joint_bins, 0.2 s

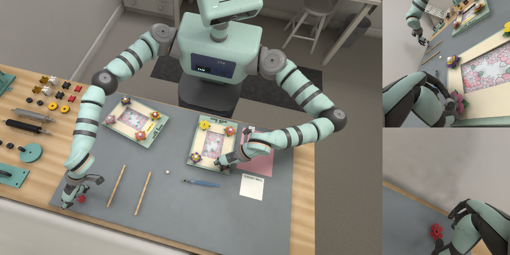R joints 97 49 -96 42 -113 58 -147, 754 -356 31, 0 0 -100, 91 -42 0, 29, tips 13 11 91, 13 68 91, 6 37 63. L joints 75 72 -61 118 102 -60 19, 490 138 47, 0 0 -100, -51 86 0, 4, tips 16 -25 91, 17 -46 93, 5 -38 53. Torso joints 176. Base. Camera 814 55 911, -46 -8 -88, -25 97 4

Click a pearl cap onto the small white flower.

128 128 128 128 128 128 128 92 128 128 128 128 128 128 128 128 128 129 128 128 128 129 127 129 23 128 130 128 128 126 128 128 128 128 128 128 128 128
